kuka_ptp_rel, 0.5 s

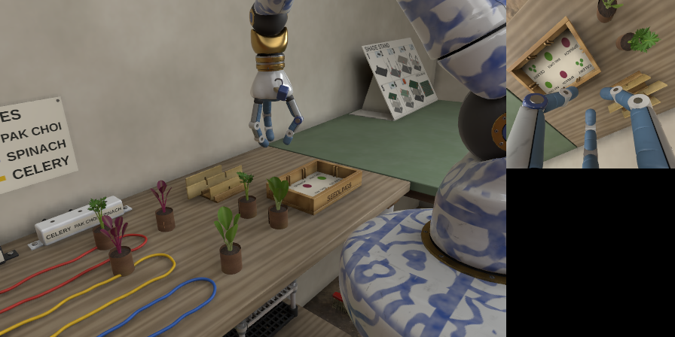R joints -16 31 -37 100 22 57 -55, 514 -95 935, -1 0 -100, 90 44 -1, 38, tips 0 -30 147, 22 12 147, -22 13 147. Torso joints 503. Base. Camera -25 502 1186, 66 -65 -37, -71 -70 -5

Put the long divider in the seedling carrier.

PTP_REL {A1 -0.34, A2 16.91, A3 1.34, A4 -22.10, A5 7.35, A6 6.83, A7 25.65}
GRIP(29.1)
SET_thumb({thumb_x 0.0, thumb_y 2.1, thumb_z 0.0})
SET_index({index_x -0.9, index_y 0.0, index_z -0.1})
SET_middle({middle_x 0.8, middle_y -1.1, middle_z -0.1})
